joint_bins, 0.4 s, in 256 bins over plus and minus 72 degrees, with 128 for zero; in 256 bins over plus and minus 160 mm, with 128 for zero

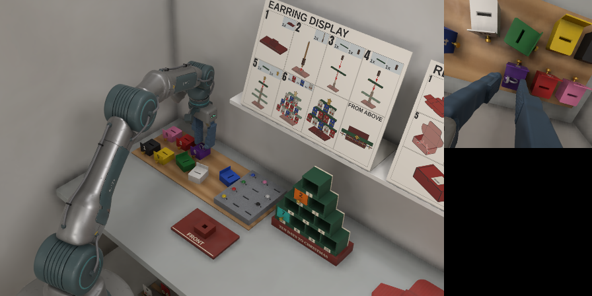R joints -18 46 66 0 68 17, 680 211 55, -1 0 -100, -1 100 0, 32. Torso joints 26. Base. Camera -416 -935 1277, 57 54 -62, 69 -72 0

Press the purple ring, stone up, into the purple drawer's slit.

129 127 130 128 126 127 91 128 128 128 128
